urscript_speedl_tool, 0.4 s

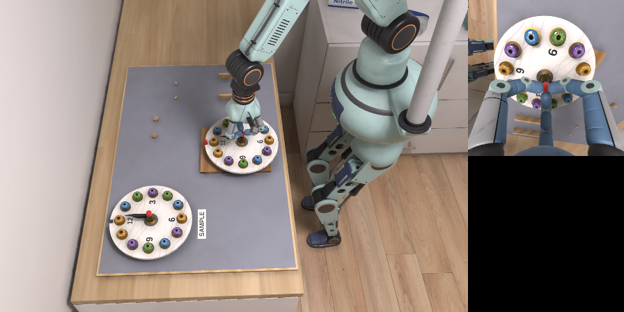R 28 1024 836, 0 100 0, -98 0 20, 8, tips 0 -13 133, 10 6 132, -10 6 132. Base. Camera 1126, 0 81 59, 100 0 0

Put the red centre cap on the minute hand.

speedl(in_tool([-0.011, 0.004, 0.011, 0.00, 0.00, 0.00]), a=5)
rq_move(255)
set_thumb([0.000, 0.000, 0.000])
set_index([0.000, 0.000, 0.000])
set_middle([0.000, 0.000, 0.000])
set_base([0.000, 0.000, 0.000])
